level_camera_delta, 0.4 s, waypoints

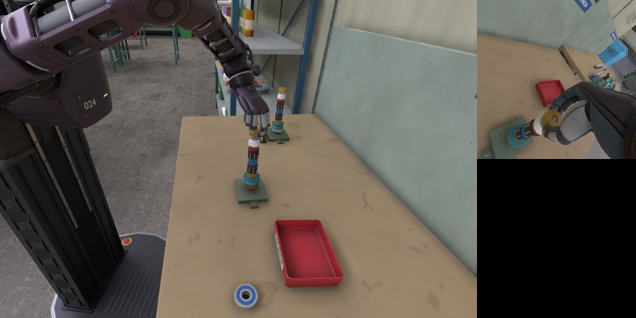R 56 293 583, 0 100 -1, 59 -1 -81, 23, tips 14 20 104, 20 55 105, 5 56 105, -9 34 55, -18 33 49. Camera 506, 2 55 84, 100 -3 0

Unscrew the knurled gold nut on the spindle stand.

R499499500500393501484t499516496i499491498m500493497r500500497l501500497
